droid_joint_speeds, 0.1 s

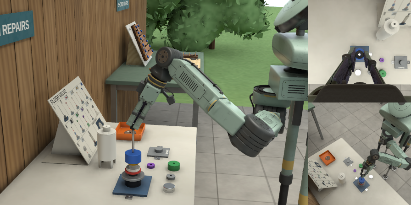R joints -77 96 57 114 -92 -96 -39, 697 143 249, 45 0 -89, 0 -100 0, 22. Torso joints 602. Base. Camera 496 1372 691, 11 -95 -29, -99 -12 2

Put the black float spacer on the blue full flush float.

[-0.01, -0.03, 0.03, 0.04, 0.03, 0.01, -0.01, 0.90, 0.000, 0.000, 0.000, 0.00]
